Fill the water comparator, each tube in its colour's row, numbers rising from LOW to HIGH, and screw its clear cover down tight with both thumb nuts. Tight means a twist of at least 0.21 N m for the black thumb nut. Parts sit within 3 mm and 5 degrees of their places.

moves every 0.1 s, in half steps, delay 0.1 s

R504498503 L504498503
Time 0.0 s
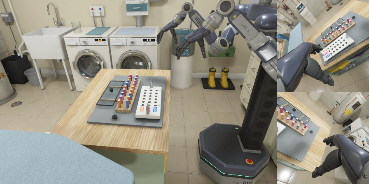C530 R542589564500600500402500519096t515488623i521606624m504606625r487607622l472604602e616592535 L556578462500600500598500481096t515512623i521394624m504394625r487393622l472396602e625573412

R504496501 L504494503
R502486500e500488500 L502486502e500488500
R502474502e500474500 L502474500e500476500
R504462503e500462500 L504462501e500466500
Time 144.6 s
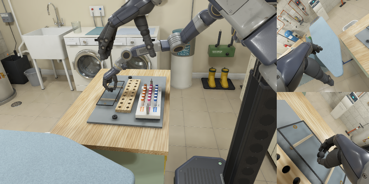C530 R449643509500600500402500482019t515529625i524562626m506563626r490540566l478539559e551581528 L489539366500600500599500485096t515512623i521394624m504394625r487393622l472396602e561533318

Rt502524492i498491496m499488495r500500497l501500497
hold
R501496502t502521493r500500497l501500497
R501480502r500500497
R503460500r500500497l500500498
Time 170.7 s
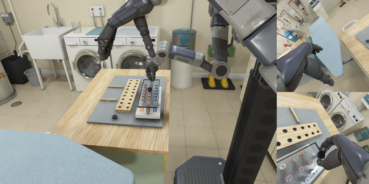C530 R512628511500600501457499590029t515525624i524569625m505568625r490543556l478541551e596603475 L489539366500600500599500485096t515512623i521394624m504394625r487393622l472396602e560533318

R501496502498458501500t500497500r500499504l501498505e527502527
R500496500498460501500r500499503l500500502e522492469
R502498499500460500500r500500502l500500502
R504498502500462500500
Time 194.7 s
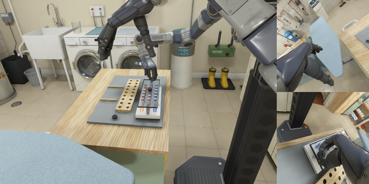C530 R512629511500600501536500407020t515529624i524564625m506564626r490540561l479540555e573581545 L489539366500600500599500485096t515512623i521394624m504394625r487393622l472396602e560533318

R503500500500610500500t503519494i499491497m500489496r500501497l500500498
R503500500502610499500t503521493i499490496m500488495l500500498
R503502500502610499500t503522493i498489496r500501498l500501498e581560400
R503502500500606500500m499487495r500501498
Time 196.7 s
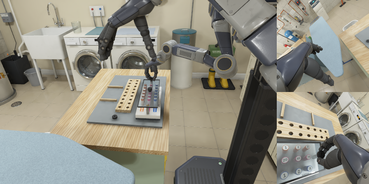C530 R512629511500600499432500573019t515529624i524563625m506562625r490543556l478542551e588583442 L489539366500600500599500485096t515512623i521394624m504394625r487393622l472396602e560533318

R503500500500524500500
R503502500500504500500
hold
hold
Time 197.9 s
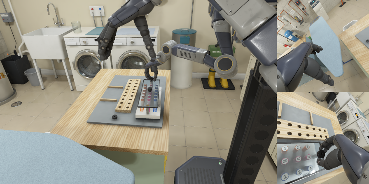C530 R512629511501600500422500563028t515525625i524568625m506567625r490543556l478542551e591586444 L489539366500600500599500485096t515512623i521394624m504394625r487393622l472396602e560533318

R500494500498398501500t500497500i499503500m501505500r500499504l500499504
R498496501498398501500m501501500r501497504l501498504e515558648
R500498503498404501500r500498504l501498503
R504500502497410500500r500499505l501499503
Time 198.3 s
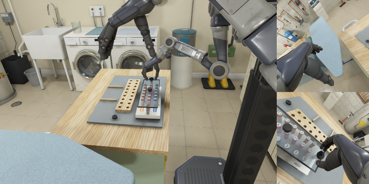C530 R511628511500600501400500492038t515520625i523573625m506573625r490540562l479539556e597602473 L489538366500600500599500485096t515512623i521394624m504394625r487393622l472396602e560533318

R506502501497412500500
R507502502499406498500l500500501e495476687
R505502503499398498500l500500501
R501500502497392500500
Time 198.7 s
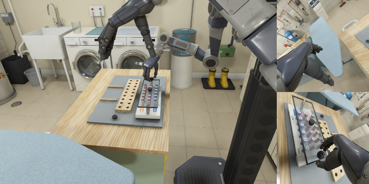C530 R512628511500600501430501429038t515520625i523573625m507573625r490540566l479539559e600603513 L490538366500600500599500485096t515512623i521394624m504394625r487393622l472396602e560533318

R501500502497390500500
R501502502497392500500
R500502500499392498500
R502502499500390500500e399436538
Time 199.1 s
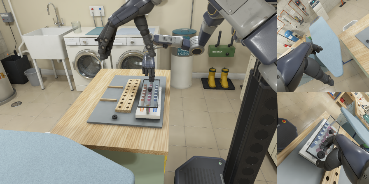C530 R512629511500600500505500400038t515520625i523573625m507573625r490540566l479539559e584590538 L489538366500600500599500485096t515512623i521394624m504394625r487393622l472396602e560533318

R502502499498396501500e407430532
R501500502498434501500
R503498503500476500500
R504500502
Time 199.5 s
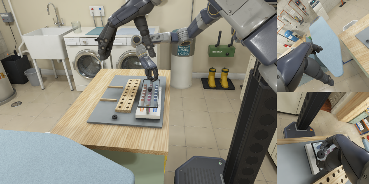C530 R511629511500600500562500421038t515520625i523573625m507573625r490540566l479539559e566578545 L489539366500600500599500485096t515512623i521394624m504394625r487393622l472396602e561533318

hold
Rt500505500i500497500m500496500
Rt500506500i500495500m500495500
Rt500506500i500495500m500495500
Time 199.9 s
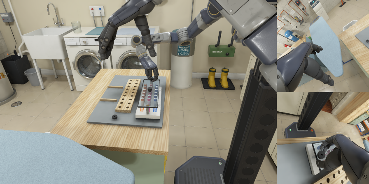C530 R512629511500600500562500421033t515523625i523571625m507571625r490540566l479539559e565577545 L490538366500600500599500485096t515512623i521394624m504394625r487393622l472396602e561533318

Rt500505500i500495500m500495500
Rt500505500i500495500m500495500
Rt499501500i500495500m500494500
Rt500504499i500498500m500498499
Rt501513496i500495498m499495497r500500498l500501499
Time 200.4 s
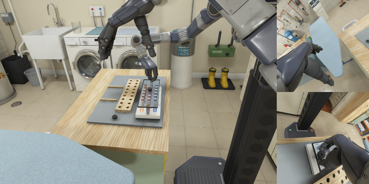C530 R512629511500600500562500421023t515527625i524565626m507565626r490540566l479539559e566578545 L489538366500600500599500485096t515512623i521394624m504394625r487393622l472396602e561533318

Rt502521493i499492497m499492496r500500497l501500497
Rt502523492i499490497m499490496r500500497l501501497
R503498500500504500500r500500497
R504498499500542500500r500500497l501500498e533514506
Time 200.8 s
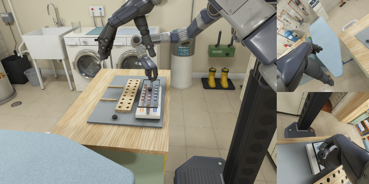C530 R512629511500600500561500421020t516529624i524565625m506565625r490540563l479540556e566578545 L489538366500600500599500485096t515512623i521394624m504394625r487393622l472396602e560533318

R504498499500584500500i498489497r500500497l500500498
R504498499500604500500i498490497m500490496r500500497l500500498
R503498500501610502500
R502500499501610502500t504521493r500501497l500501498e599558445
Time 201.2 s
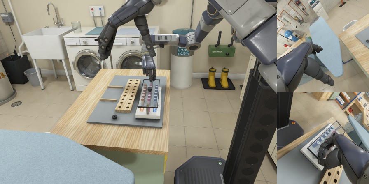C530 R512629511501600500504500400020t514530624i524564625m505565625r490540559l479540554e579585544 L489538366500600500599500485096t515512623i521394624m504394625r487393622l472396602e560533318

R502500499500610500500
R503500500500610500500
R503500500500606500500r500501499l500501499
R500498500501578502500e530540382
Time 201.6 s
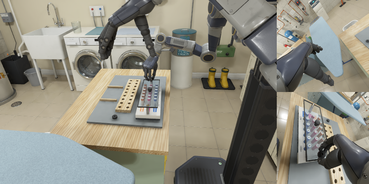C530 R512629511500600500428500430020t514530624i524564625m506565625r490541557l478541552e599598526 L490538366500600500599500485096t515512623i521394624m504394625r487393622l472396602e560533318

R500498500501546502500
R503500500500530500500t504521493r499501499
R501500502500526500500
R498498501503524500500
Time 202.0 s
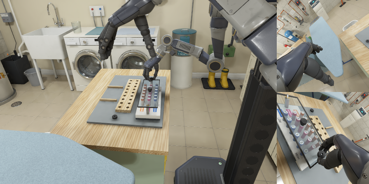C530 R512629511499600499408499461020t515529624i524564625m506564625r490542556l478542551e603605503 L489538366500600500599500485096t515512623i521394624m504394625r487393622l472396602e560533318

R500498500502524499500
R502498499500526500500
R503500497500528500500t501523492i497489496m500494497r500501500e488486432
R502500499500552500500e507480427
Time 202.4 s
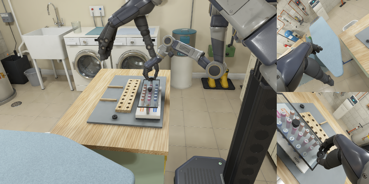C530 R512629511500600499402500481019t517529624i524564625m505562624r490542556l478542551e595604479 L489539366500600500599500485096t515512623i521394624m504394625r487393622l472396602e560533318

R503500500502586499500
R503500500502600499500
R503502500502598499500
R503502500502594499500
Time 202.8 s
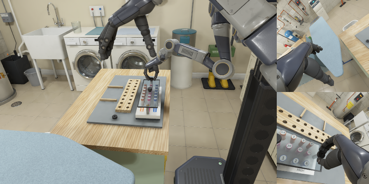C530 R512629511500600499410500543019t516529624i523564625m505563624r490543556l478542551e594595456 L490539366500600500599500485096t515512623i521394624m504394625r487393622l472396602e560533318

R504502502502592499500
R503500500502582499500t502521493m501492498l500500499
R501500502502546499500
R503500503502514499500
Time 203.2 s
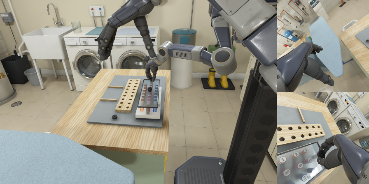C530 R512629511500600499453500588020t515529624i523564625m506564625r490543556l478542551e583576436 L489539366500600500599500485096t515512623i521394624m504394625r487393622l472396602e560533318

hold
hold
Rt502516496i499493498m500494498
R503500503500498500500t500505499i500498499m500498499e510514510
R503500503500494500500t500499500i500501500m500501500e517522515
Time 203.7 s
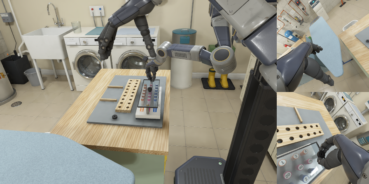C530 R512629511500600500455500589020t515529624i524564625m506563625r490543556l478542551e582574435 L489539366500600500599500485096t515512623i521394624m504394625r487393622l472396602e560533318

R504500502500490500500t500498500i500502500m500503500e517522515
R503500500500476500500t500498499i499504500m500504500e522528518
R503500500500456500500t499496499i500505500m500505500
R503498500497432500500t500494500i500507500m500507500r500500503l500499501
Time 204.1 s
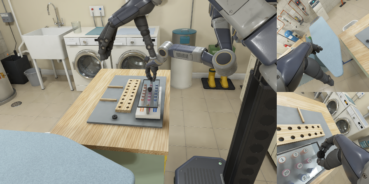C530 R512629511500600501446500584025t515526624i524567625m506566625r490543556l478542551e586580438 L489539366500600500599500485096t515512623i521394624m504394625r487393622l472396602e560533318

R501496502497414500500i500504500r500498506l501498505
R500496503498404501500t500498500r500499504l501499504
R500496503498398501500r500498505l501499506
R501496502498402501500
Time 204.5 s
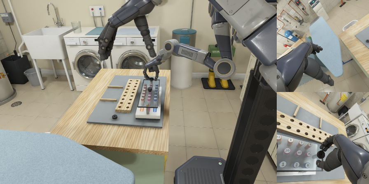C530 R512629511501600500408500539037t515521624i523572625m506573625r490542561l478540554e595595456 L490538366500600500599500485096t515512623i521394624m504394625r487393622l472396602e560533318

R503498500498412501500r500498503l500499504
R503500500498418501500r500500502l500500502
R504502502497418500500r500500502
R507502502499416498500
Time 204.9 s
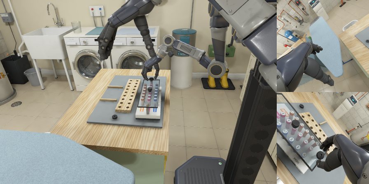C530 R511628511499600501404500471037t515521624i523572625m506573625r490540565l478539559e599605490 L489539366500600500599500485096t515512623i521394624m504394625r487393622l472396602e560533318

R505502503499410498500
R501502502497402500500
R501500502497398500500
R501500502499396498500
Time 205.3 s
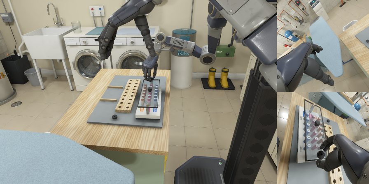C530 R512628511500600501445501417037t515521624i523572625m506573625r490540566l478539560e596599526 L490538366500600500599500485096t515512623i521394624m504394625r487393622l472396602e560533318

R501502502499396498500
R502502499497398500500
R503502500498398501500e406442530
R503502500500398500500e406426530
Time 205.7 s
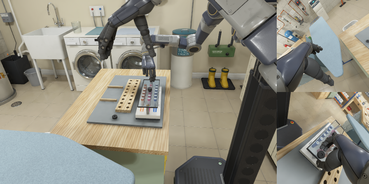C530 R512629511500600500521500402037t515521624i523572625m506573625r490540566l478539560e577586541 L489539366500600500599500485096t515512623i521394624m504394625r487393622l472396602e560533318

R501502502500428500500e431436523
R501500502500470500500
hold
hold
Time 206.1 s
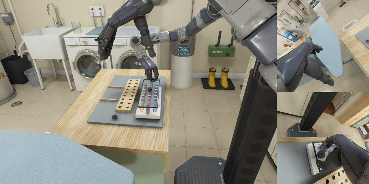C530 R511629511500600500567500426037t515521624i523572625m506573625r490540566l478539560e564575546 L489539366500600500599500485096t515512623i521394624m504394625r487393622l472396602e561533318

hold
hold
Rt500504500i500497500m500496500
hold
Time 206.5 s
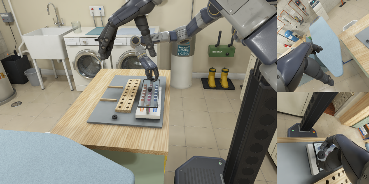C530 R512629511501600500567500426037t515521624i523572625m506573625r490540566l478539560e564575546 L490538366500600500599500485096t515512623i521394624m504394625r487393622l472396602e561533318

Ri500497500m500496500
Rt500503500i500497500m500496500
Ri500497500m500496500
Rt500503500i500497500m500496500
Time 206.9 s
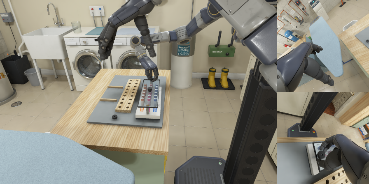C530 R512629511501600500567500426027t515526624i523568625m506567625r490540566l478539560e564575546 L489538366500600500599500485096t515512623i521394624m504394625r487393622l472396602e561533318

Rt500503500i500497500m500496500
Rt500499500i500497500m500496500
Ri500496500m500501500
Rt500507499i500498500m500497499
Rt502520495i499493498m499491496r500500497l501500498
Rt502523493i499491497m499489496
R501500502500514500500t502522493i498489497m500488496r500500497l501500497
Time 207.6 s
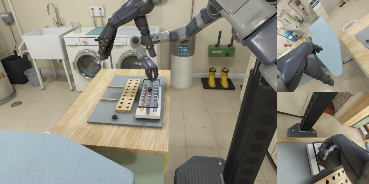C530 R512629511501600500567500426021t515528624i524564625m506564625r490540565l479539559e564575546 L489538366500600500599500485096t515512623i521394624m504394625r487393622l472396602e561533318

R503500500500554500500r500500497
R503500500500592503500i498489496m500488495l501500498e582544503
R503500500500608503500t502522493r500500497l501500498
R503500500500610500500t502524492i499489496m499488495l500500498
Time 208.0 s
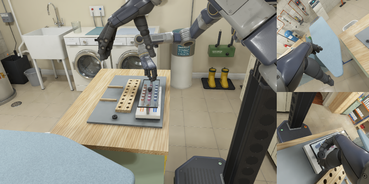C530 R512629511500600500535500406020t515529624i523563625m507563625r490540562l479539556e573580546 L489539366500600500599500485096t515512623i521394624m504394625r487393622l472396602e561533318

R501500502500610500500t503528490i498488496m499486494r500501497l500500498
R503502500500610500500t504531488i498486495m499485493r500501497l500500498e597558429
R503502500500610500500m499484493l500501498
R503502500500602500500r500501498
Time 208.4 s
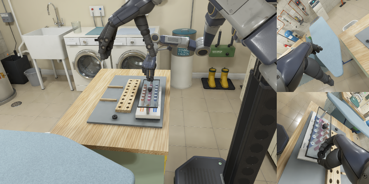C530 R512629511500600500453500411019t514529624i524563625m506563625r490541558l479539553e596593535 L490538366500600500599500485096t515512623i521394624m504394625r487393622l472396602e560533318

R503500500500582500500l500501499
R501500502502564499500e520528401
R500500503502556499500t506530488r499502499l500501499e525506461
R501500504500558500500e541482541
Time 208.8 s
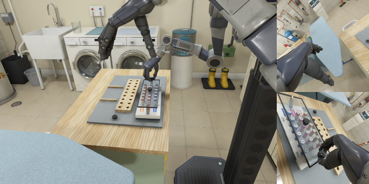C530 R512629511500600500410500457019t513529624i524563625m506563625r490541557l478541552e605603511 L489539366500600500599500485096t515512623i521394624m504394625r487393622l472396602e560533318

R503500503500560500500e540472571
R503500503500560500500e521480548
R503500503500554500500e506490523
R504500505500548500500t509531487m499483492e496498511
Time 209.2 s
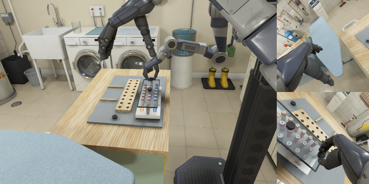C530 R512629511500600500400500500019t511529624i524562625m506564625r490543556l478541551e612599520 L490538366500600500599500485096t515512623i521394624m504394625r487393622l472396602e560533318

R504500505500542500500e490502503
R502500506500538500500t512531487e486504499
R502500506502534499500e484502500
R504500507502530499500t514531488e483502501
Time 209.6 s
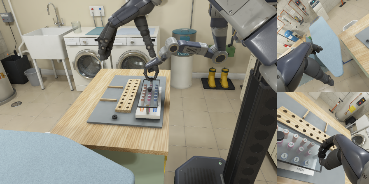C530 R512629510499600500405500531018t509529624i524561624m506564625r490543556l478541551e611599521 L489539366500600500599500485096t515512623i521394624m504394625r487393622l472396602e560533318

R504500507500526500500e484502503
R505500506500526500500e484504503
R505500506502524499500t515531487e483504498
R505500506500520497500e484506493
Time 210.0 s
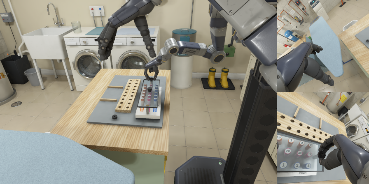C530 R512629510499600500413499549018t509530624i525561624m506564625r490543556l478541551e608599522 L489539366500600500599500485096t515512623i521394624m504394625r487393622l472396602e560533318

R505500506499520498500t516531487e487506490
R505500506500520500500e487506487
R505500506502518499500
R505500506500516497500t517531486i496487495m499482491
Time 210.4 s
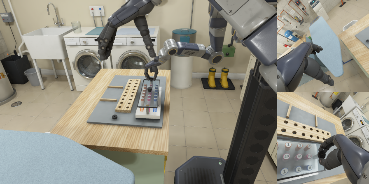C530 R512629510499600500421499561018t510530624i525561624m506564625r490543556l478541551e605600521 L489539366500600500599500485096t515512623i521394624m504394625r487393622l472396602e560533318

R505500506499516498500
R505500506500516500500
R505500506502516499500
R506500508502516499500
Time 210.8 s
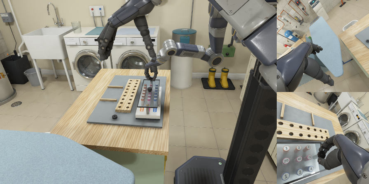C530 R512629510499600500427500569018t514530624i524562625m505563625r490543556l478541551e604602516 L489539366500600500599500485096t515512623i521394624m504394625r487393622l472396602e560533318

R506500508502514499500
R506500508500514497500
R508500506499512498500
R508500506500512500500
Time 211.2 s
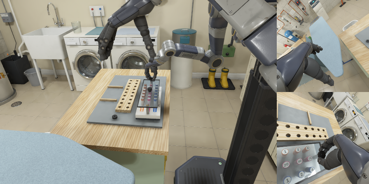C530 R511629510499600500434500575018t514529624i524562625m505563625r490543556l478541551e602603511 L489539366500600500599500485096t515512623i521394624m504394625r487393622l472396602e560533318

R506500508502512499500
R506500508500510497500
hold
R508500506
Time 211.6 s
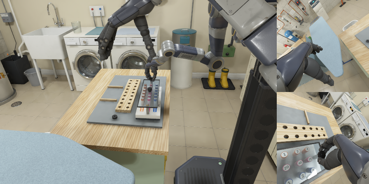C530 R511629510499600500439500579018t514530624i524562625m505563625r490543556l478541551e601604507 L489539366500600500599500485096t515512623i521394624m504394625r487393622l472396602e560533318

R508500506502504499500
hold
hold
R505500506500492500500t509519494i498491497m501489496
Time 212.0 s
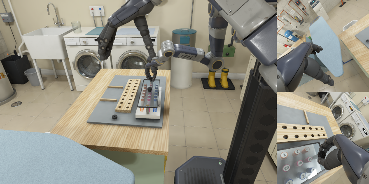C530 R511629510499600500439500579018t514530624i524562625m505563625r490543556l478541551e601604507 L489539366500600500599500485096t515512623i521394624m504394625r487393622l472396602e560533318

R504500505500480500500t502503499i500498499m500498499
R504500505499476498500t500499500i500501500m500501500
R504500502500478497500t500498500i500503500m499503500
R504500502500486497500t499498500i500504500m499504500
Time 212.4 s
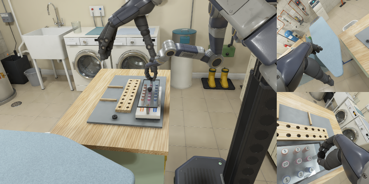C530 R511629511499600500430499571022t515527624i524563625m505564625r490543556l478541551e603602515 L490538366500600500599500485096t515512623i521394624m504394625r487393622l472396602e560533318

R504500502500492500500t499495500i500506500m500506500r500499501l500499501
Rt500493500i500508500m501507500r500499502
R503500500t500495500m502505500r500498506l501498505
Rt501498500r500499504l501499504
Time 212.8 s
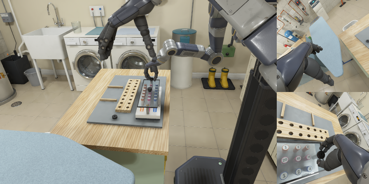C530 R512629511499600501425499566033t514522624i524570625m505570625r490542557l478541552e604601519 L489539366500600500599500485096t515512623i521394624m504394625r487393622l472396602e560533318

Rl501498504
Rr501498503l501499503
Rr501498503
R503498500r500499503
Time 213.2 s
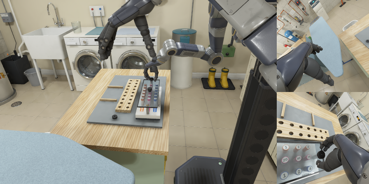C530 R512629511500600500425499566038t515520624i524573625m506573625r490540562l479538557e604601518 L489539366500600500599500485096t515512623i521394624m504394625r487393622l472396602e560533318

R503484500i500500501l500500501
R497470497500496500500
R482468478500484500500r500501501l500501501e479514458
R467476457500470500500r500501501e469514456
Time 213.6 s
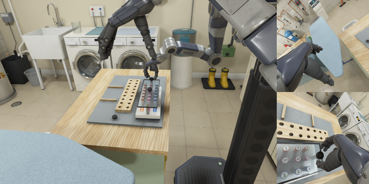C530 R511626511500600500424499565038t515520624i524574626m506573625r490539565l479538559e602602516 L489538366500600500599500485096t515512623i521394624m504394625r487393622l472396602e560533318

R459486446500464500500r500501501e460504489
R457494445500462500500
R454498444500462500500
R454498444498464501500
